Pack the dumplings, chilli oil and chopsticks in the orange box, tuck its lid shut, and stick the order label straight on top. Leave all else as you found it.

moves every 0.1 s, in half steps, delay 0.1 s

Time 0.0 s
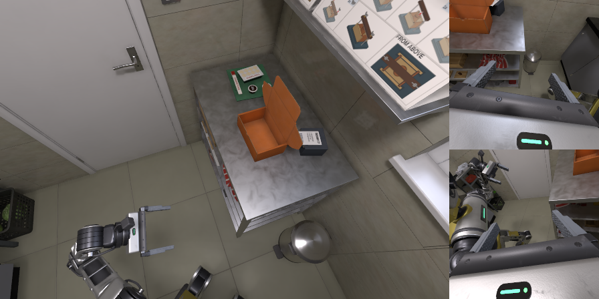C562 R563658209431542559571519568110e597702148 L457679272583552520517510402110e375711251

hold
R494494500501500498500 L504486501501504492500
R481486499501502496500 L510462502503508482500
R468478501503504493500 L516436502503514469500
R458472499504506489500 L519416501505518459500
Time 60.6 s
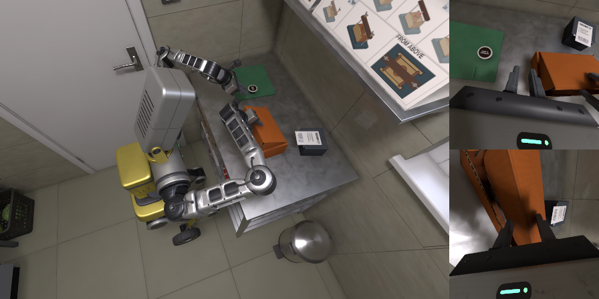C562 R537702384560577521573437526047e529656304 L526691430570571511516499401020e430669464

R494510498 L500500500
hold
R500500500499500502500
hold
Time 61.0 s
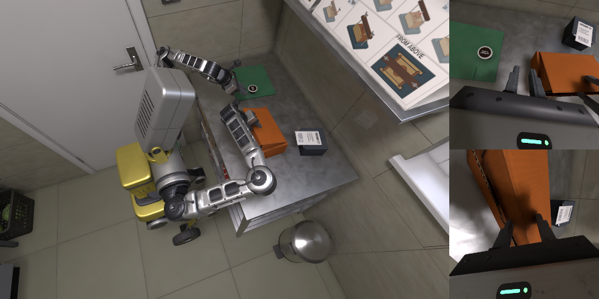C562 R536704383556580520575440527047e529658304 L526691430570571511517500401020e430669464

hold
R489506496496500509525
R479514492493500519500
R479526492494500517500
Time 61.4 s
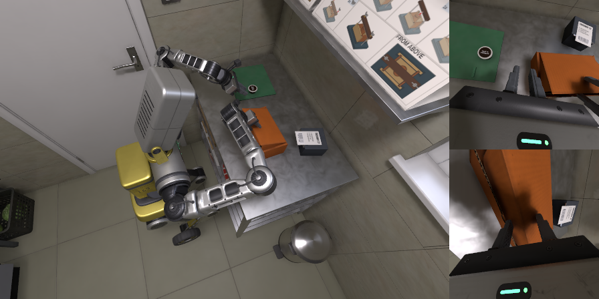C562 R535704383554582519577443528048e529658304 L526691430570571511517500401020e430669464

R484532496496500509500
R486538497
R490536498
R494532498
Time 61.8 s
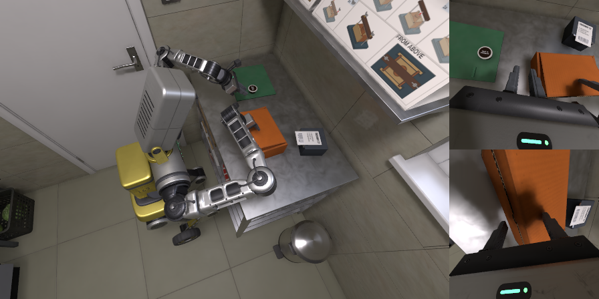C562 R531711382547586517581450529072e530661305 L526691430570571511517500401020e430669464

R496526499
R498520499
R498516499
R500510500
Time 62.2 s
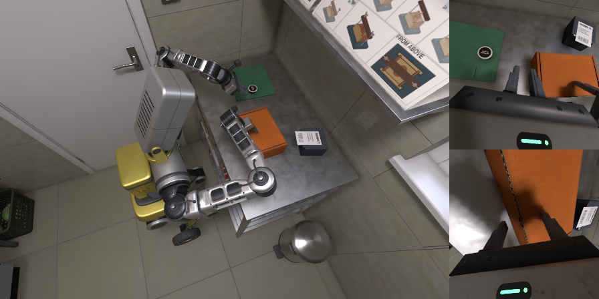C562 R531716381547586517581450529072e531663305 L526691430570571511517500401020e430669464

R500504500
hold
hold
R503484499501506496500
R504460500502512490500
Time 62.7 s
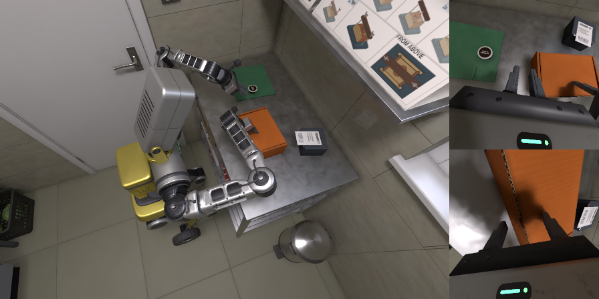C562 R531716381548586517581449529072e531664305 L526691430570571511517500401020e430669464

R509434499502518484500
R516426497503522480500
R542436497504522478500
R570452496503520480500
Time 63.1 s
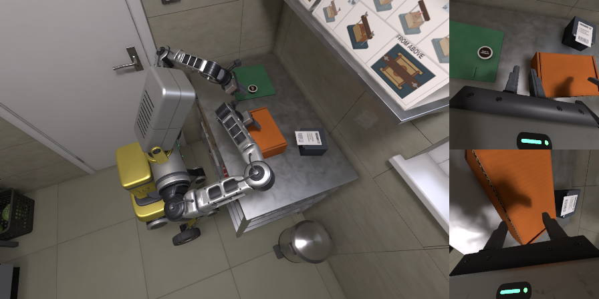C562 R533705381558580512578440519072e528657308 L526691430570571511517500401020e430669464

R588474495504516484500 L500500500
R594490495502512488500
R596500496502510490500
R596500496502510490500
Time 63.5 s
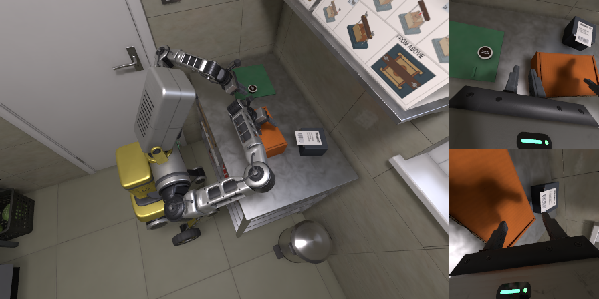C562 R552698380569572505572431507072e528655306 L526691430570571511517500401020e430669464

R596498496502510488500
R594498495502510488500
R579500496502508490500
R561500497500506494500
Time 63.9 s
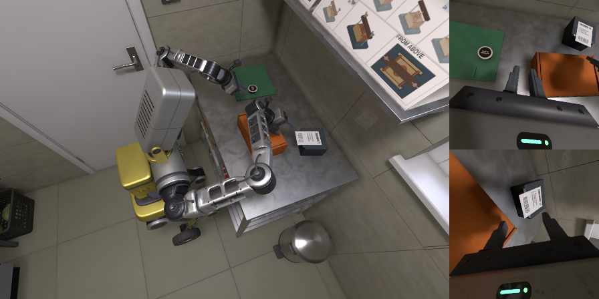C562 R573698379575566500566425501072e529658306 L526691430570571511517500401020e430669464

R532500499
R510500502501500498500
hold
hold
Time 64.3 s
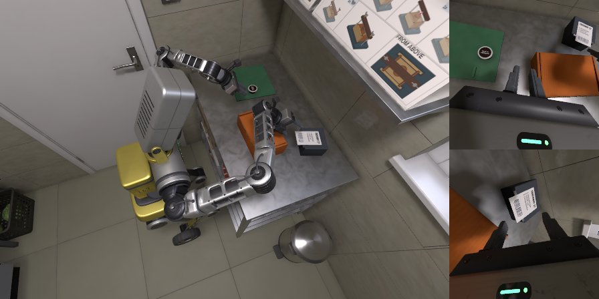C562 R579698379576565499565424499072e529660307 L526691430570571511517500401020e430669464

R511510500
R522520500
R532530499500498500500
R536536501
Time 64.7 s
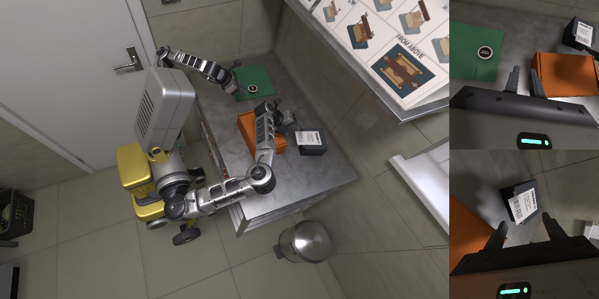C562 R582700378577564499564423499072e530661307 L526691430570571511517500401020e430669464

R539536500
R536532501
R532528501
R528524500
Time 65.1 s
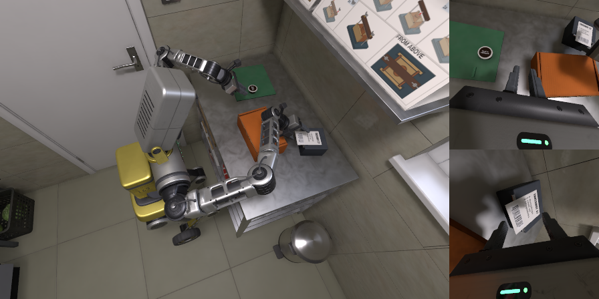C562 R590708379576565500565424500072e531666309 L526691430570571511517500401020e430669464

R522516500
R513510500
R506506500
hold
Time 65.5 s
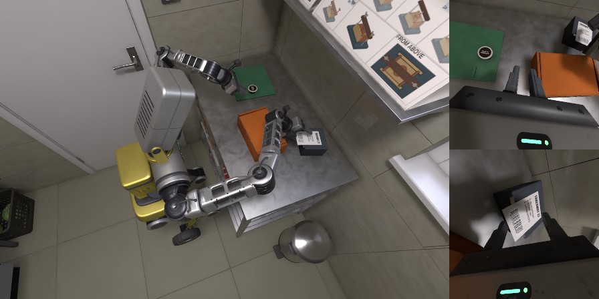C562 R594711379576564500564424500072e532669310 L526691430570571511517500401020e430669464

hold
hold
R500500500500500500460
R500500500500500500460
R500498500500500500460
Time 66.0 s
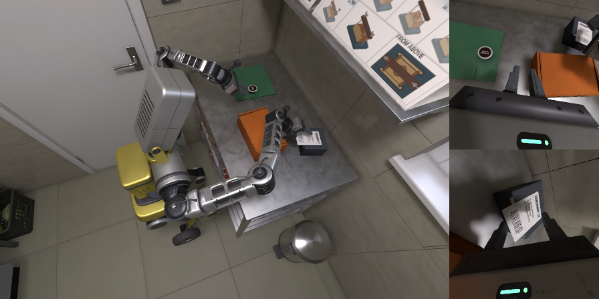C562 R594711379576565500565424500056e532669310 L526691430570571511517500401020e430669464

R511500498501500498468
hold
hold
R499492502
